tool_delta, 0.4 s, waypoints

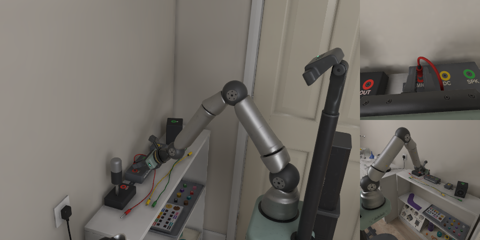R -165 992 1553, -79 53 29, 34 -1 94, 11. Camera 1069, 1 44 90, 100 -3 0

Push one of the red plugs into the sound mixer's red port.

R490501507500499501489
